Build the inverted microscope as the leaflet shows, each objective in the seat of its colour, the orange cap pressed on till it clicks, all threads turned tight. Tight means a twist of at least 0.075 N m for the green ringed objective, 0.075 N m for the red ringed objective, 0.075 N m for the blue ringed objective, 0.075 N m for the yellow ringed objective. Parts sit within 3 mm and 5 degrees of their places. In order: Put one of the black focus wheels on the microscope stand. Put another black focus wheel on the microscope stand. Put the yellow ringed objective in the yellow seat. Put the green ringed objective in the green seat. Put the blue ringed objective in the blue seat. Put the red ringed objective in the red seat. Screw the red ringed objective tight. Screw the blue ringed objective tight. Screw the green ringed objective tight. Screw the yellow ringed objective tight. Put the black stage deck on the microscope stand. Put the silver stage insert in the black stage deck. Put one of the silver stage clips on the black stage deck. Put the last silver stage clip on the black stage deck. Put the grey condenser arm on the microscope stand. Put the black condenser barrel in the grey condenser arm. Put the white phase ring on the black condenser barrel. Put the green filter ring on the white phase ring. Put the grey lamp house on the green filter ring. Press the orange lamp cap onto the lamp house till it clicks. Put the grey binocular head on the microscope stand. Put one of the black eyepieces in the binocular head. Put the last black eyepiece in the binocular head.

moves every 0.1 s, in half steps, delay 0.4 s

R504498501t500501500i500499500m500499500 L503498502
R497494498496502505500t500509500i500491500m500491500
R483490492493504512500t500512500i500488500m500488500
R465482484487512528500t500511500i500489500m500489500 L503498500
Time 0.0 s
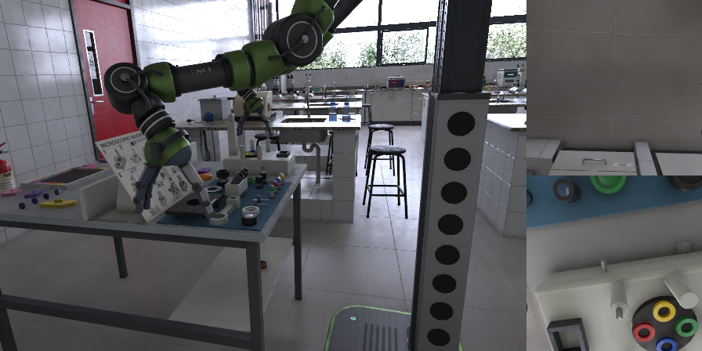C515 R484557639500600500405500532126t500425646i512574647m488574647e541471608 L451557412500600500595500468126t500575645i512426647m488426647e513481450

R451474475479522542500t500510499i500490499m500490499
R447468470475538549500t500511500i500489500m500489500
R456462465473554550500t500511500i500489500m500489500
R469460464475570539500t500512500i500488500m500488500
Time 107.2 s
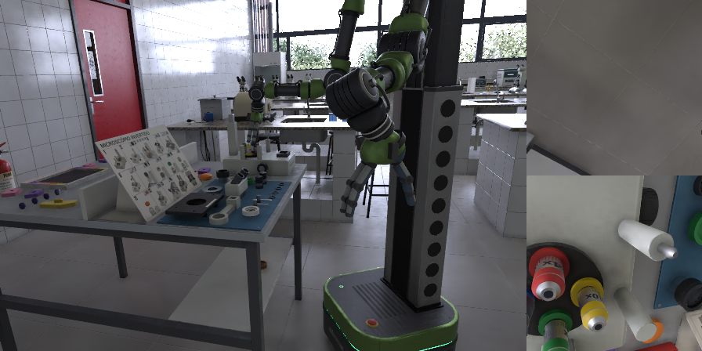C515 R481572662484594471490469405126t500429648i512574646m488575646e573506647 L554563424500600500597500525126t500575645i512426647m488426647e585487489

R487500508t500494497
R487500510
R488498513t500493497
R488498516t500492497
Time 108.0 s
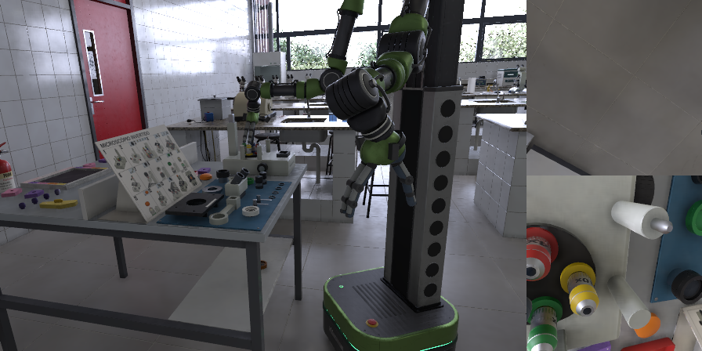C515 R476572662483594471491469405126t500428647i512574646m488575646e569505648 L554564424500600500597500525126t500575645i512426647m488426647e585487489

R509500522t500489495
R512500521
R516500519
R517500518
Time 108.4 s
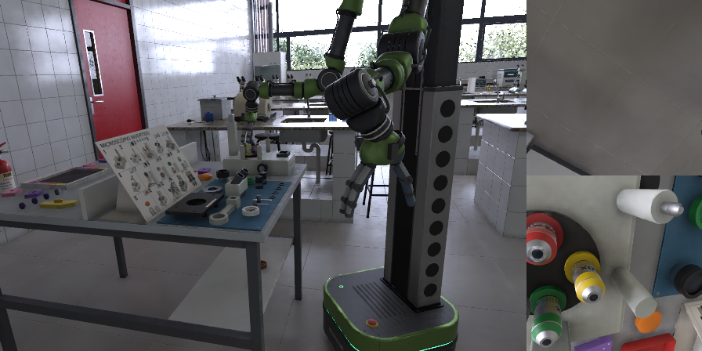C515 R474572664483594470492469405126t500427646i512574646m488575646e568505649 L554564424500600500597500525126t500575645i512426647m488426647e585487489

R516500512t500499499
R513498510t500502501
R514500508t500506503
R515500506t500507503
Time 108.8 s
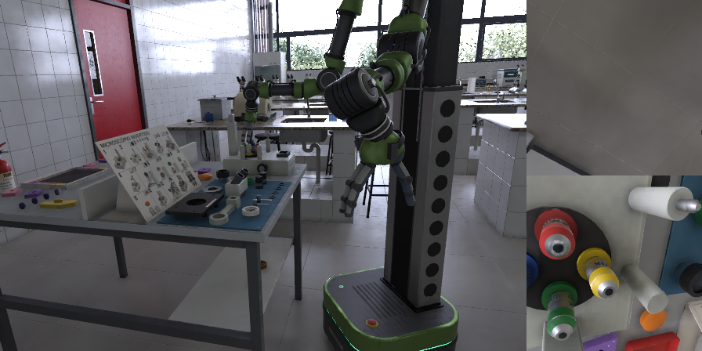C515 R476572667483594471492469405126t500418642i512574646m488575646e568505649 L554563424500600500597500525126t500575645i512426647m488426647e585487489

R518500503t500506503
R518500499t500506503
R518500496t500506503
R518500493t500507503
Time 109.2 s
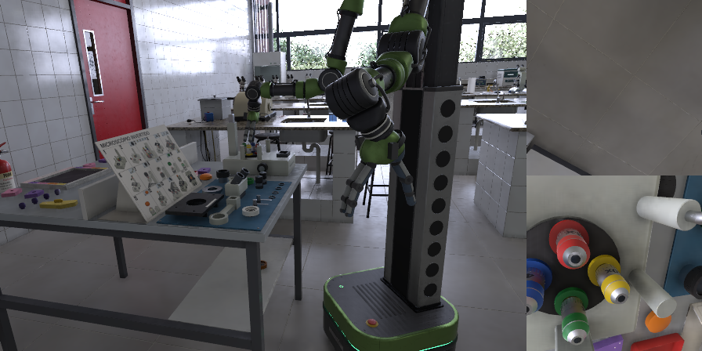C515 R478571669483594471491469405126t500420643i512574646m488575646e570506649 L554563424500600500597500525126t500575645i512426647m488426647e585487489

R516500489t500507503
R512500487t500507503
R509498484t500507503
R506498485t500508503
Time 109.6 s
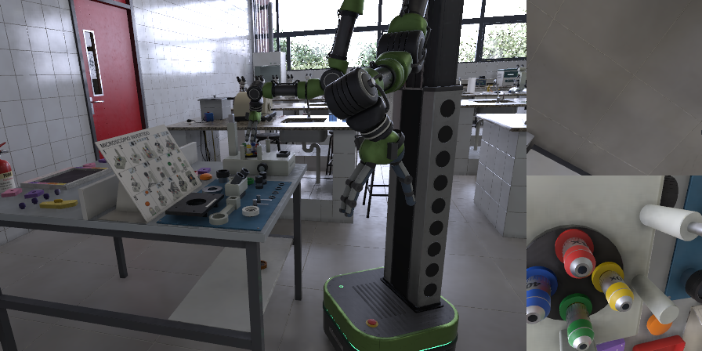C515 R480572669483594471491470405126t500422644i512574646m488575646e572506648 L554563425500600500597500525126t500575645i512426647m488426647e585487489

R502498484
R500498483t500509503
R496498482t500508503
R493498482
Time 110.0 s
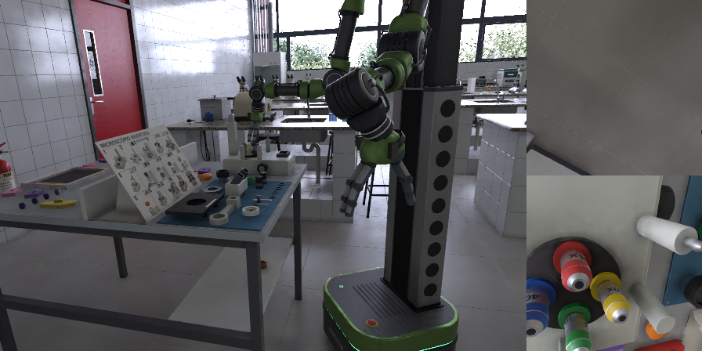C515 R482572667483594472491470405126t500423644i512574646m488575646e574506648 L554563424500600500597500525126t500575645i512426647m488426647e585487489

R489498484
R487498488
R487500490t500500501
R488500493t500498500
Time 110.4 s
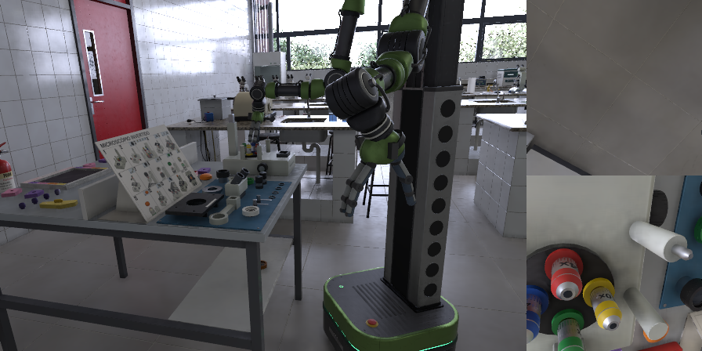C515 R483572665484594472490470405126t500427646i512574646m488575646e575507647 L554563424500600500597500525126t500575645i512426647m488426647e585487489

R492500497t500495498
Rt500495497
Rt500494497
hold
